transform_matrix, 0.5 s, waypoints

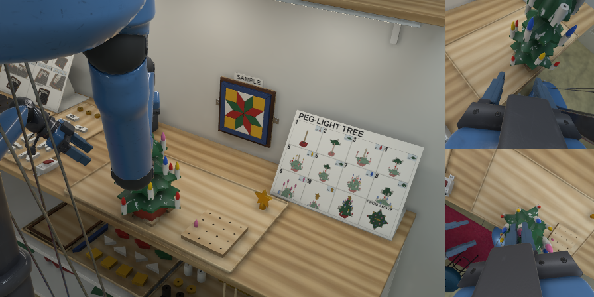R 501 -11 281, 24 13 -96, 49 -87 0, 12. L 407 141 198, 36 -62 -70, -86 -50 0, 62. Base. Camera -604 -678 989, 80 30 -52, 37 -93 4
right matrix: 0.836 0.494 0.239 0.501 0.475 -0.870 0.134 -0.011 0.274 0.001 -0.962 0.281; gripper: 0.012
left matrix: 0.351 -0.863 0.363 0.407 -0.600 -0.505 -0.620 0.141 0.719 -0.001 -0.695 0.198; gripper: 0.062
base: 0.000 0.000 0.000

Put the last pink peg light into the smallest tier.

right matrix: 0.836 0.494 0.239 0.499 0.475 -0.870 0.134 -0.012 0.274 0.001 -0.962 0.293; gripper: 0.025
